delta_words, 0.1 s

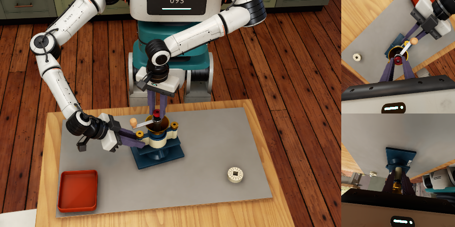R -75 1149 875, 71 66 25, -34 0 94, 22. L -12 1015 898, 0 100 0, -92 0 39, 26. Base. Camera 1254, 2 75 66, 100 -3 0

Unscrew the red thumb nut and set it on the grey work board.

R right 0 tipaway 0 close 22 L right 0 ccw 27 close 26 B500500500
